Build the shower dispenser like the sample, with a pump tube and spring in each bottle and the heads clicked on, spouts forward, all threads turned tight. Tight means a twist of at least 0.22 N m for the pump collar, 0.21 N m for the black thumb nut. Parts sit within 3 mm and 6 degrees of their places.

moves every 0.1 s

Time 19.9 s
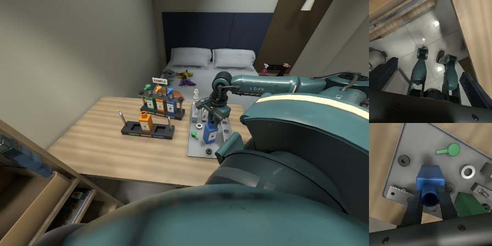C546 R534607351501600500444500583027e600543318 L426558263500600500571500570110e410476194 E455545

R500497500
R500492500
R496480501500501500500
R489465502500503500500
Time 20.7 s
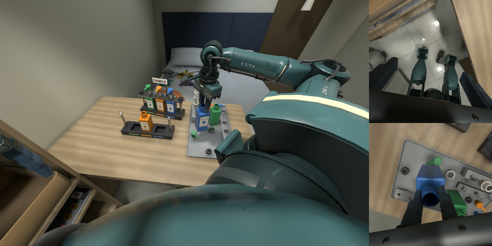C546 R520583355501600500453500588027e591539329 L426558263500600500571500570110e410476194 E455545

R454468510499508500500
R452471510500508500500e455480530
R450475511500508500500e455476525
R449478512500508500500e451478522
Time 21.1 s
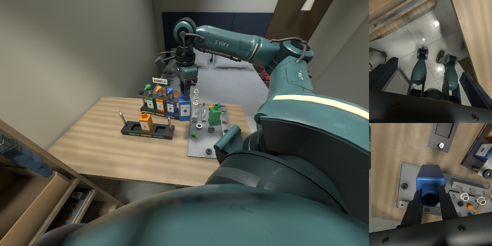C546 R499571360501600499464501593027e572531342 L426558263500600500571500570110e410476195 E455545

R447483512500509501500e450483518
R446488511500509501500e449485514
R447497511501508500500
R448509512501507500500
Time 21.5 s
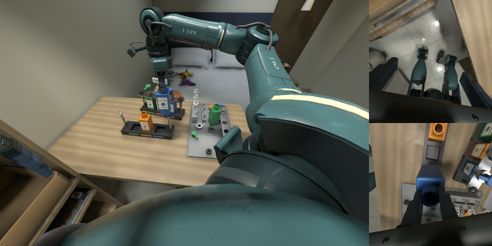C546 R476568365501600500476500597027e550524348 L426558263500600500571500570110e410476195 E455545

R460526510500507501500
R479543506500507501500
R494551503500506501500
R500549501501504500500
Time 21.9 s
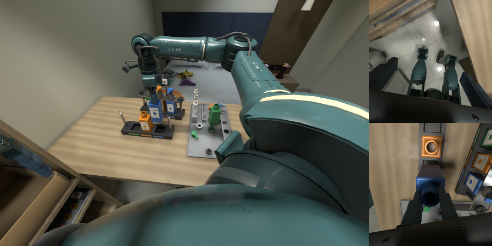C546 R468582367501600499485501599027e540529350 L426558263500600500571500570110e410476194 E455545

R500539500501502500500
R500526499
R501514500
R501505500
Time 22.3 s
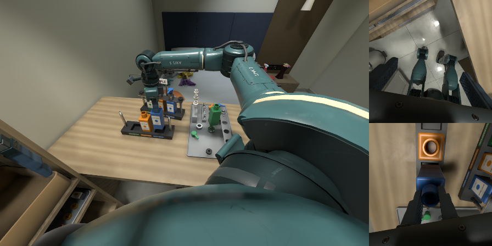C546 R468595367501600500486500599027e540534351 L426558263500600500571500570110e410476194 E455545

hold
hold
hold
R499507499500501500500
R499516499e499502500
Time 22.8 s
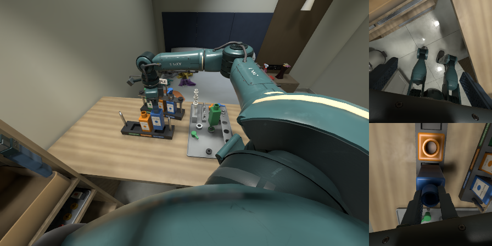C546 R468597367501600500487500599027e540534351 L426558263500600500571500570110e410476194 E455545

R499522499
R499521499
R500517499
R500513500
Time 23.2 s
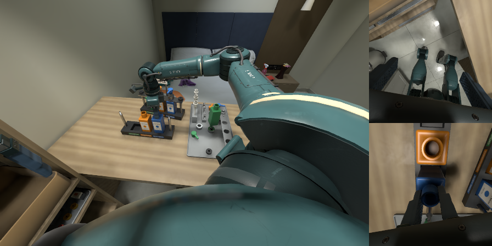C546 R468605367501600500487500599027e539536351 L426558263500600500571500570110e410476194 E455545

hold
R500502500
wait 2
R500500500500500500517
hold
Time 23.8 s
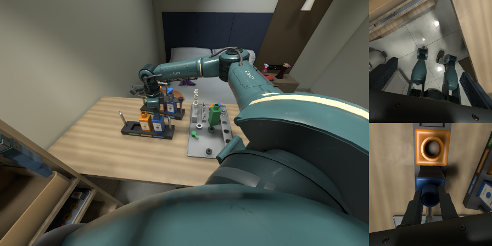C546 R468606367501600500487500599029e539537351 L426558263500600500571500570110e410476194 E455545

hold
hold
hold
hold
R500497500
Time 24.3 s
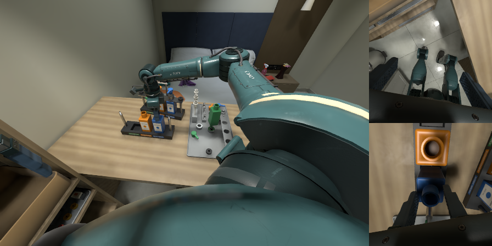C546 R468606367501600500487500599044e539537351 L426558263500600500571500570110e410476194 E455545

R500493500
R505485502500501501500
R513477503500502500500
R525475506500505500500
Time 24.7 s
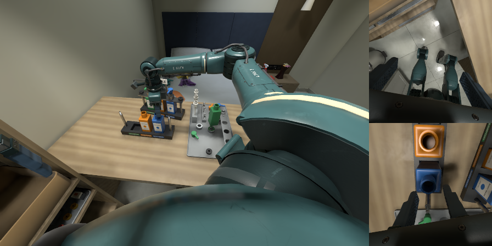C546 R471599367500600500489500599044e542535351 L426558263500600500571500570110e410476194 E455545

R538481509500508500500
R547488511500510500500
R550492512500512500500
R550493512500513500500
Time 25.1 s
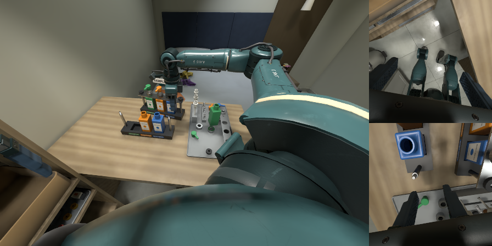C546 R491594372500600501505499600044e559534348 L426558263500600500571500570110e410476194 E455545

R550494512499514500500
R550495512499514500500
R550497513500515499500
R550498513500515499500
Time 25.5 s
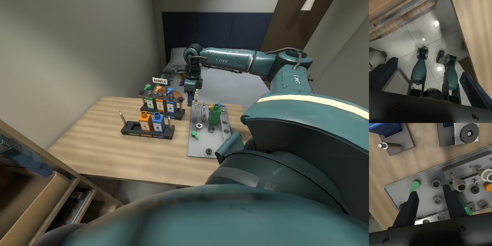C546 R510592376500600500524500597044e575536341 L426558263500600500571500570110e410476194 E455545

R550498512500514500500
R550498512500513500500
R550499512500512500500
R548502512500510500500
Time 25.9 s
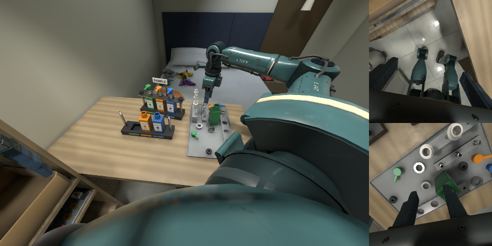C546 R534591382499600500544500590044e588539332 L426558263500600500571500570110e410476194 E455545

R542504510500507500500
R531506507500505499500
R518507504
R507507502
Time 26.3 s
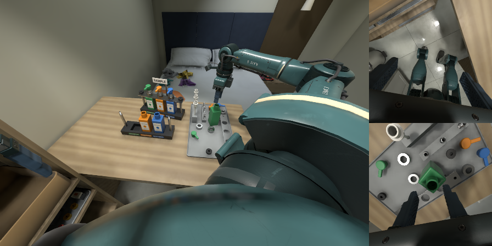C546 R545593384500600500549500587044e593540327 L426558263500600500571500570110e410476194 E455545

hold
hold
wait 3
R499500500
hold
